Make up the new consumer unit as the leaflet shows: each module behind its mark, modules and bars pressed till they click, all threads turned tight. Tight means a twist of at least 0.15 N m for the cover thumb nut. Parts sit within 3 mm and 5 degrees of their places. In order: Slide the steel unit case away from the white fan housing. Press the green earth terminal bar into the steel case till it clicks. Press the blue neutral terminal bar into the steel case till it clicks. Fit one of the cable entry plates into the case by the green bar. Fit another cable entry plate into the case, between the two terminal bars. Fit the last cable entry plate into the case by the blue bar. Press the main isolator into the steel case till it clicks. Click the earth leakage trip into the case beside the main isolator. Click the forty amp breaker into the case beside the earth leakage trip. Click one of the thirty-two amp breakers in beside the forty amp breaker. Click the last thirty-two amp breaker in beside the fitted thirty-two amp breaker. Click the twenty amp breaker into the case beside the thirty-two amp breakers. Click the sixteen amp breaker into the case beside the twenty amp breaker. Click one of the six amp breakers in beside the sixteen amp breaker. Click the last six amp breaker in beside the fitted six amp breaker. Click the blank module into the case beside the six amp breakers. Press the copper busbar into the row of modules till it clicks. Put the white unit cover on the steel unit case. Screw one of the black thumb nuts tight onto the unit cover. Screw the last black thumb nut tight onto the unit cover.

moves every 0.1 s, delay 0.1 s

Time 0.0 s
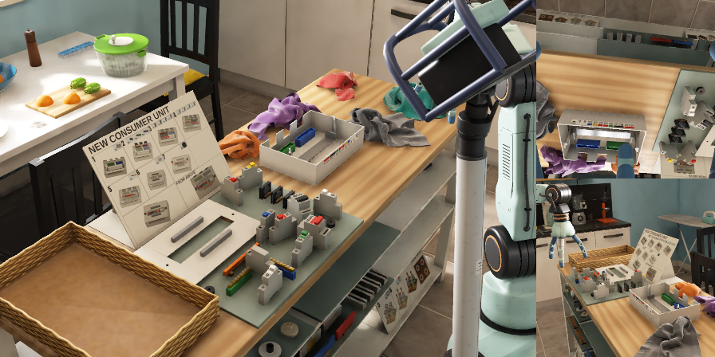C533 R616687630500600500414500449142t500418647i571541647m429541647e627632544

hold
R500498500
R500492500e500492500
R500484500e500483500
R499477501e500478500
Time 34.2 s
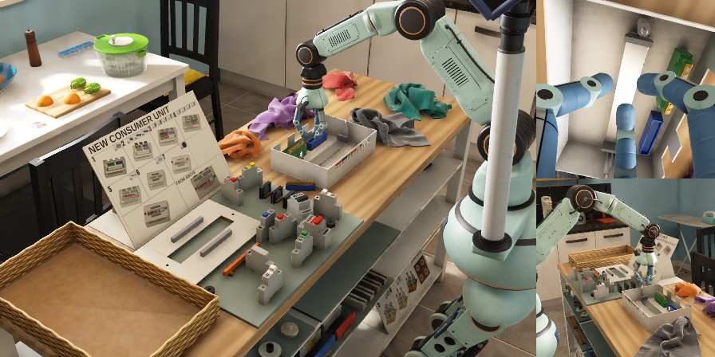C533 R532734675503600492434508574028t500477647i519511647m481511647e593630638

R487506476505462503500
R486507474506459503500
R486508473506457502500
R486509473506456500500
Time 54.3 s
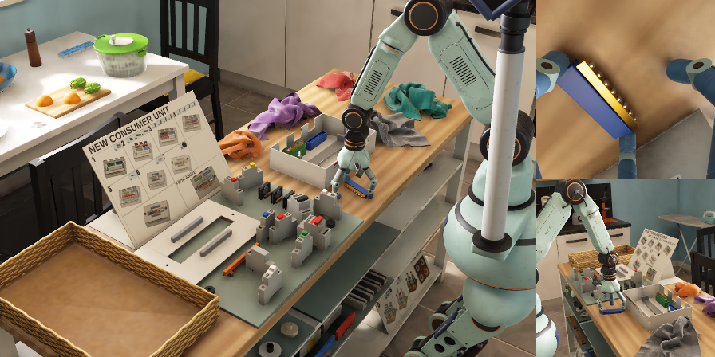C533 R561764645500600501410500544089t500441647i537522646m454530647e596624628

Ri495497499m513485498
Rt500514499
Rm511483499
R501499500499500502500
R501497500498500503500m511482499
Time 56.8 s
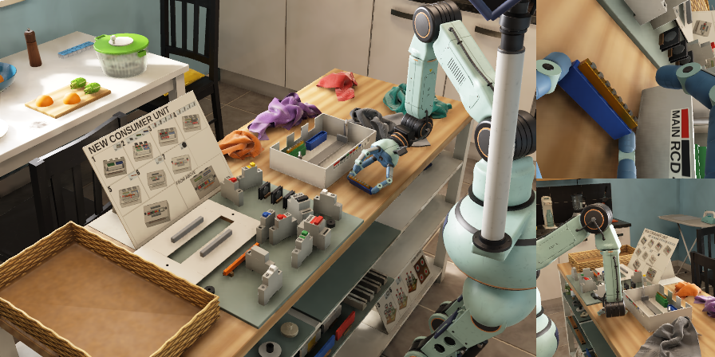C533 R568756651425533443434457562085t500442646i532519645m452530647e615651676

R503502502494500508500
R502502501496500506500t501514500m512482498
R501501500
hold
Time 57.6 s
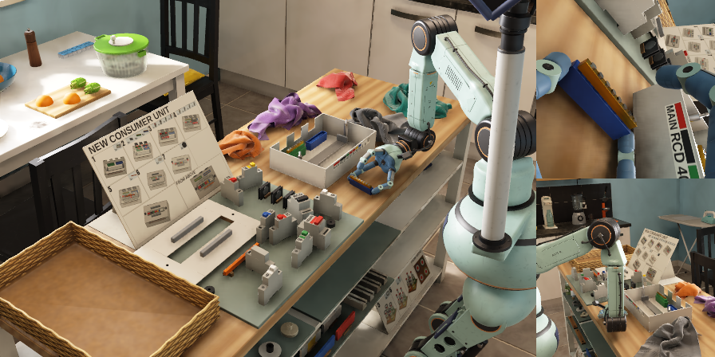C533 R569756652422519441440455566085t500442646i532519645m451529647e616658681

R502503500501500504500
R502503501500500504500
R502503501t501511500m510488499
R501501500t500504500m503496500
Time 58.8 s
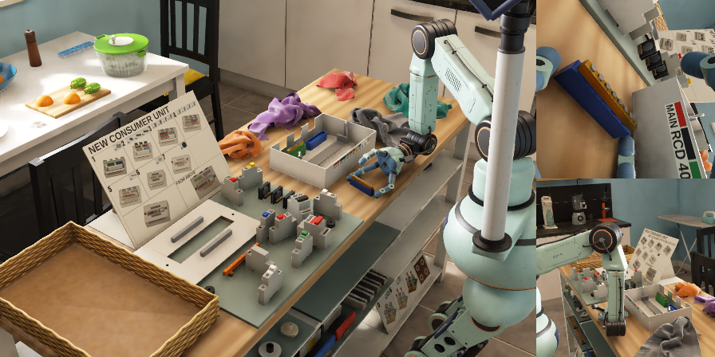C533 R570757652421515441442450565112t500435646i553531646m443534647e617662682

Rm501498500
R500496500
R500491500m500499500
R500485500m501499500
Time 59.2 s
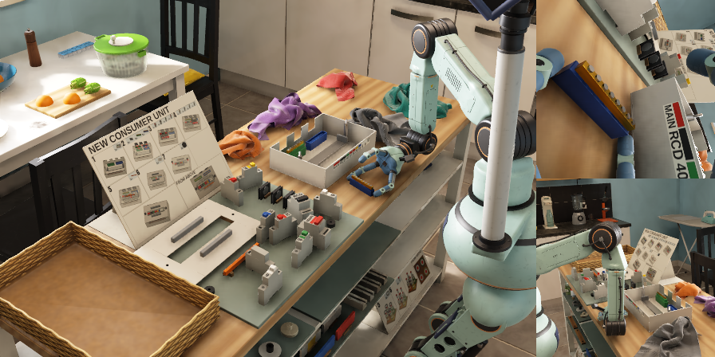C533 R570756652421515441442450565111t500436646i555532646m444532647e617660682

R500482500500500499500m501500500
R499484500504500494500
R499489500509500489500t500506500i494497500m505497500
R499494501511500486500t500512500i489494500m510494500
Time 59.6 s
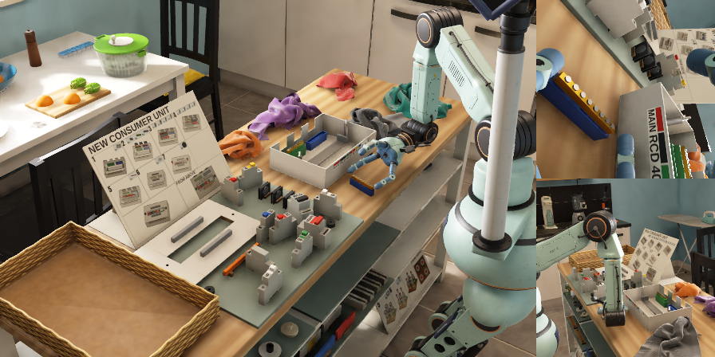C533 R570749652422526442438451562108t500438646i554531646m446531647e618647675

R499497501511500485500t500511500i489494500m510494500
R498499500511500486500t500507500i489494500m510494500
R498499500511500486500t500504500i489494500m510494500
R498500500511499485500t500504500i490494500m510494500
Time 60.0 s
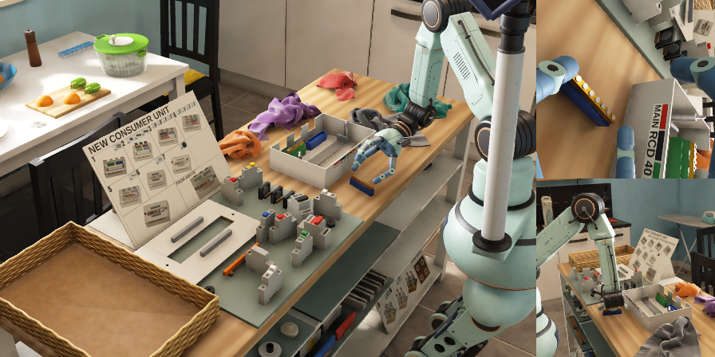C533 R570749652431551449428456554080t500449646i540523646m459524647e617633663

R499500501512499485500t500506500i490494500m511494500
R498500501512500485500t500511500i490494500m511494500
R498501500511500485500t500512500i490494500m511494500
R498502500511500485500t500512500i490494500m511494500
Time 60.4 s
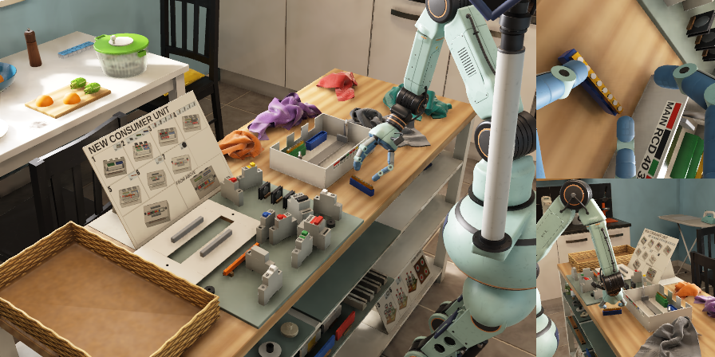C533 R570750653445573459419465547053t500460647i528516647m472516647e616623651

R498502500512500485500t500512500i496497500m505497500
R498502500511500485500t500512500i496498500m504497500
R498502500511500485500t500502499i495497498m505497498
R497502500511500485500t500504500i498499500m502499500
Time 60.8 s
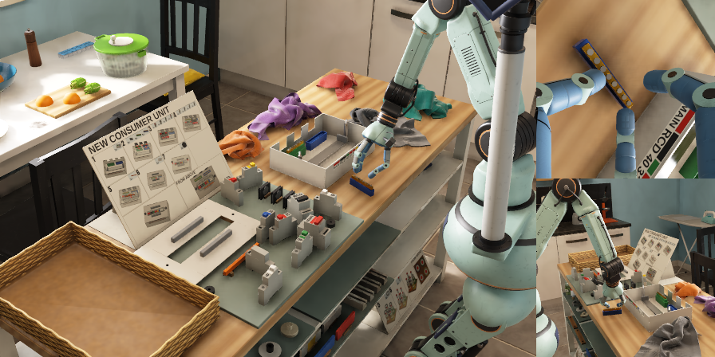C533 R569752653464590473412478542034t500473646i521512646m479512646e614618640

R498502500511500485500t500503499i497498499m504498499
R498502500511500486500t500507498i494496497m507496497
R497502500511500486500t500501500i499500500m501500500
R497502499511500486500t500503500i496498499m503498499
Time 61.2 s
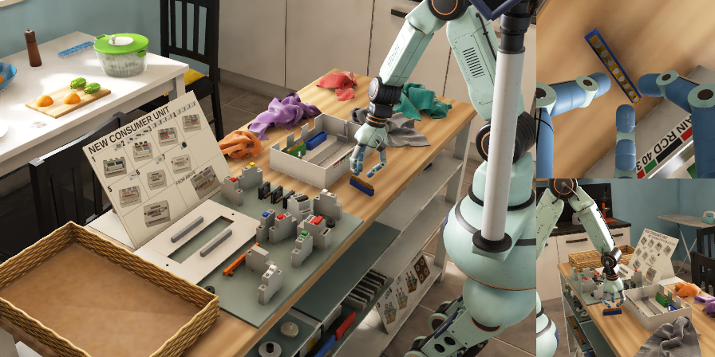C533 R569753654485598489409491539024t500477645i516509644m484509645e611616632

R498502500510500488500t500499501i504503502m495503502
R499502500507500491500t500499501i504502502
R499501501504500494500
R500501501502500497500
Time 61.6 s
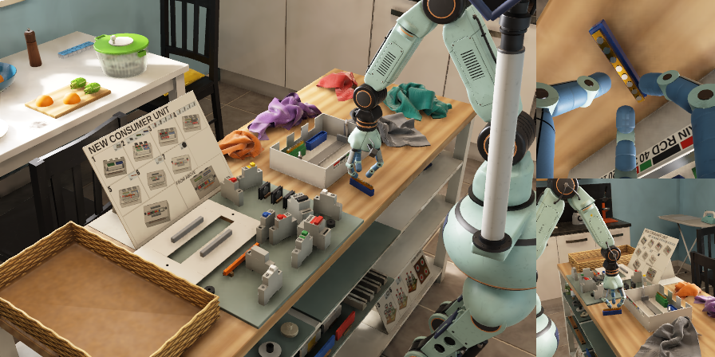C533 R568754654499600500408499538030t500476646i520512646m480512646e607617629

hold
hold
hold
R501503499
R501507498
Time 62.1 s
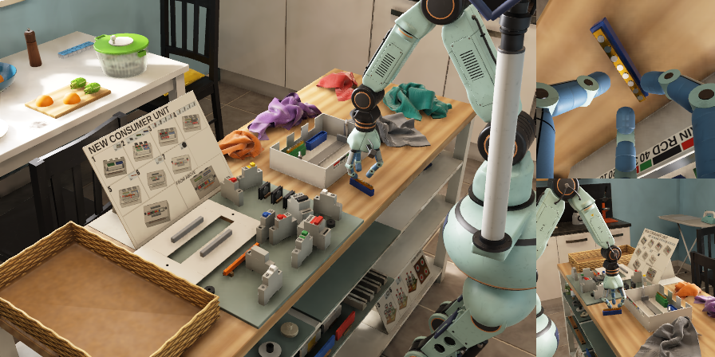C533 R569754654500600500408500538031t500476647i520512647m479512646e606617630

R501513499501500500500
R500518499t500505500i495497500m504498500
R500517499
R500511500t500505500i495497500m504498500
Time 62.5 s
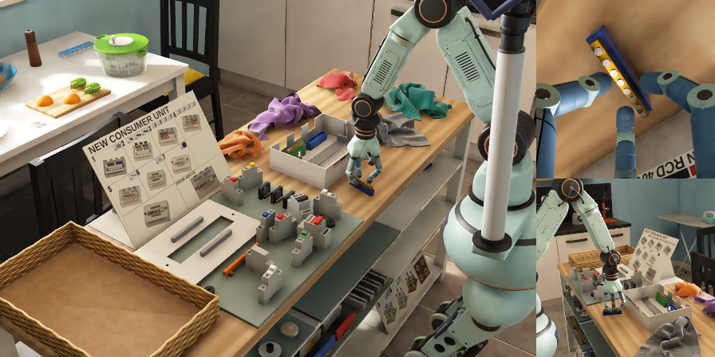C533 R569761653500600501408500538025t500480647i517510647m482511647e602621632

Rt500505500i495497500m504497500
Ri499500500m504497500
Rt500502499i496498498m502499499
R500501500t500504497i492495495m506498497
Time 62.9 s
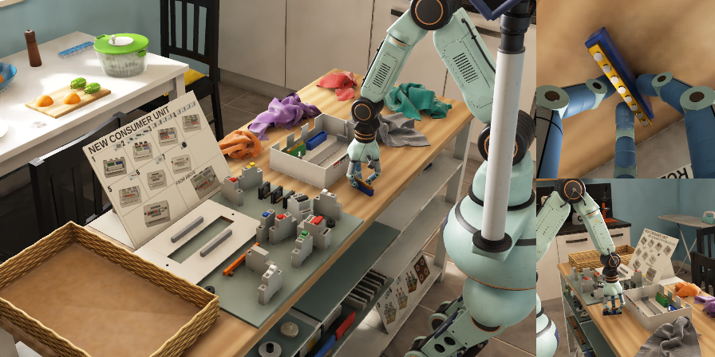C533 R569762654500600501408499538019t500483647i516510647m485508647e601622632

Rt500505497i490493495m506498497
Rm506498497
hold
Ri492494496m505499498
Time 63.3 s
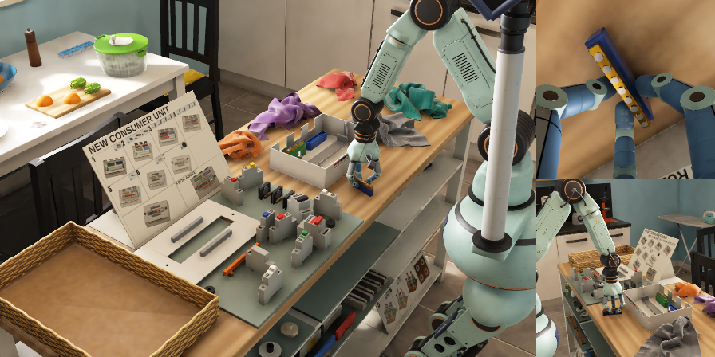C533 R569762654500600501408499538017t500484646i515509647m486507646e601622632

R500499500m505500498
R500494500
R500487500
R500475501500501500500
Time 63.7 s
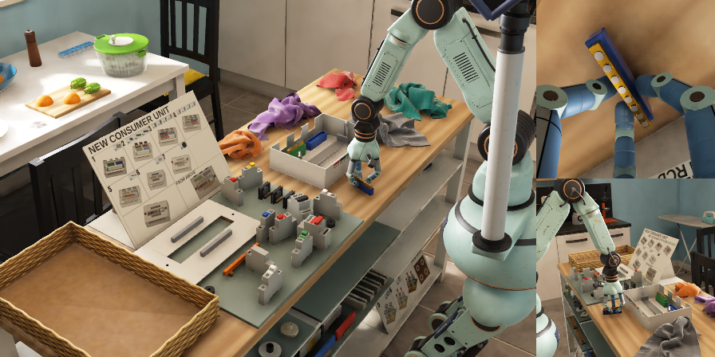C533 R569760654500600501408500538017t500484646i515509647m486507645e603620631

R499464504500502500500
R495458511500506500500i492493495m505501498
R491458520500512500500t500505498i491492495m506501498
R486465534500520501500t500506497i489492494m507500497
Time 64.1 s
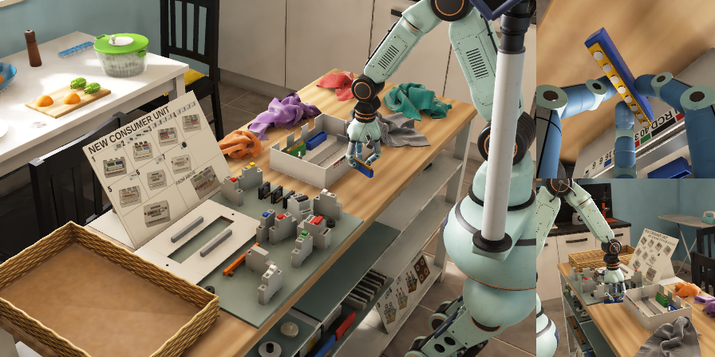C533 R567742658500600501412499548017t500484646i515508647m486507645e613613626

R481475547500527502500t500507497i488494494m508496496
R477487555501531502500
R476496558501533502500
R476500558501534502500i488492493m507499497
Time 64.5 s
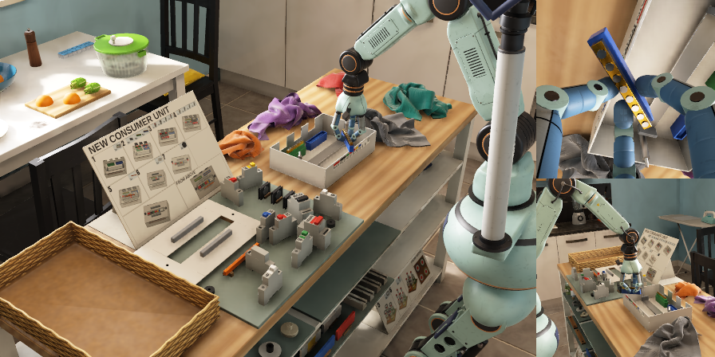C533 R558735681498600502442497581014t500485645i515509647m487504644e609618635

R476501559501534503500
R476502559501534503500
R477503556500533503500i489491494m507501498
R479508550500529503500
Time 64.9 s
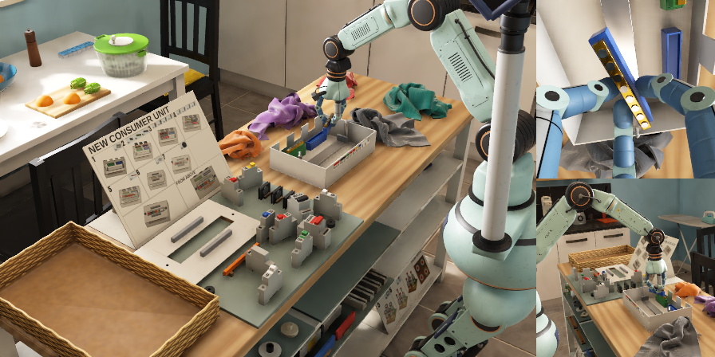C533 R548735707496600503491496599014t500486645i515509646m487504644e601631649

R483513541501523503500
R490514524501514502500
R496512509501506501500m508502497
R498508502
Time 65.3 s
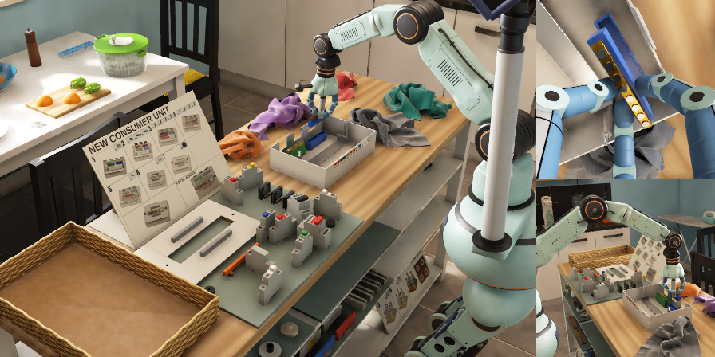C533 R543741719495600505515496599014t500486645i515509647m488505644e597641657

hold
hold
hold
R500502500499500500500
R500505500497500499500
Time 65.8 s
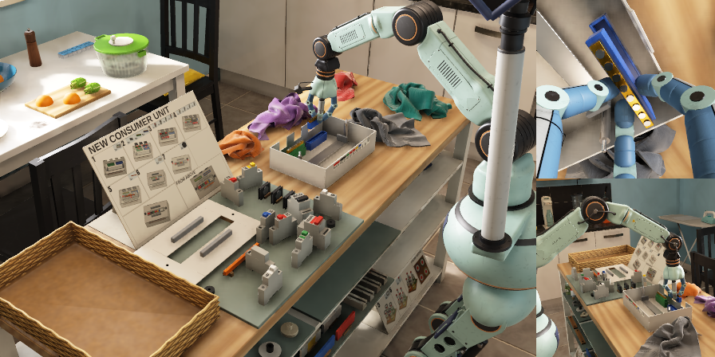C533 R543742719494600505515496599014t500486645i516509647m488505644e597641657

R500509501496499498500
R500514501495499498500i488490493m507502498
R500519500
R500521500i488493494m506498497
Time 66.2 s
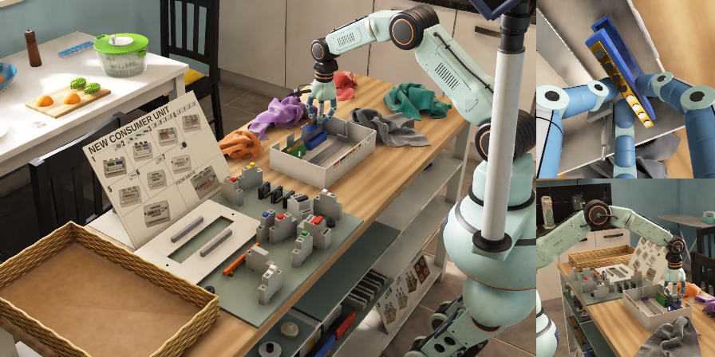C533 R543747719497600499514502599014t500486645i516509647m488505644e595647661

R500518500
R500513500
R500509500
R500506500t500504498i490493494m505501498
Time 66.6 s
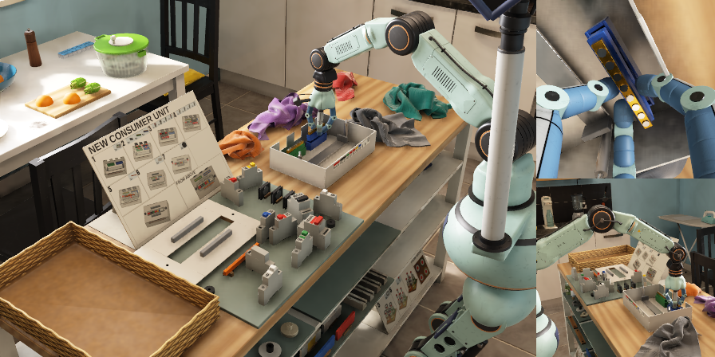C533 R543754719497600498514502599014t500486645i515509647m488504644e594650662

R500504500t500502499i492494496m503502499
R500503500
Rt500503499
Ri491494496m504501499
